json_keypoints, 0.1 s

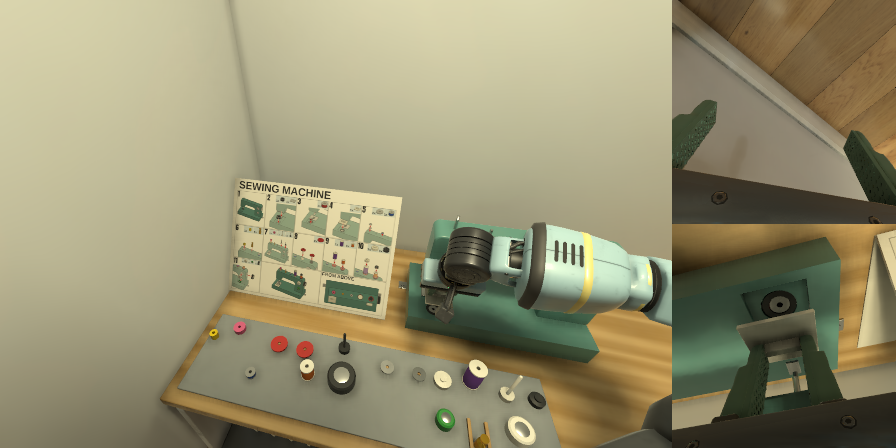R 509 -360 879, 36 -19 -91, 47 88 0, 29. L 46 355 372, 3 12 -99, -100 1 -3, 110. Base. Head -15 38. Camera 159 -23 1397, 76 -21 -61, -26 -96 0
{"right": {"points": [465.3, -337.4, 988.8, 497.3, -381.2, 879.1, 520.0, -338.2, 879.3]}, "left": {"points": [42.4, 341.2, 491.2, -19.2, 355.6, 370.2, 110.8, 354.7, 373.9]}, "base": [0.0, 0.0, 0.000], "head": [-0.267, 0.656]}

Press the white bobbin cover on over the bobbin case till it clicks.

{"right": {"points": [465.4, -336.4, 973.7, 499.6, -376.5, 864.1, 518.2, -341.0, 864.2]}, "base": [0.0, -0.1, 0.000]}
